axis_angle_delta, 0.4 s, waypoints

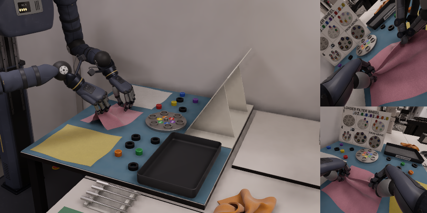R 441 52 70, -8 46 -88, 99 16 0, 0, tips 13 52 119, 22 47 123, 3 57 125, -13 48 122, -28 50 109. L 421 188 14, 0 0 -100, -100 -8 0, 2, tips 16 -51 122, 21 -70 125, 4 -66 125, -12 -65 122, -28 -67 109. Base. Camera 1355 -915 670, -50 76 -41, 83 56 2

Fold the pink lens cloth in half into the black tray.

right position: 0.0 0.0 -0.1; rotation: -0.90 -0.45 0.00 0.4; thumb: 0.6 1.9 -1.2; index: -0.3 -1.3 -0.8; middle: 0.1 -1.1 -0.5; ring: 0.0 0.1 0.0; little: 0.0 0.0 0.0
left position: -0.1 0.0 0.2; rotation: -0.30 0.72 0.63 0.8; gripper: 0.1; thumb: 0.0 -0.4 -0.2; index: 0.0 0.1 0.0; middle: 0.0 0.3 0.0; ring: 0.0 0.0 0.0; little: 0.0 0.0 0.0
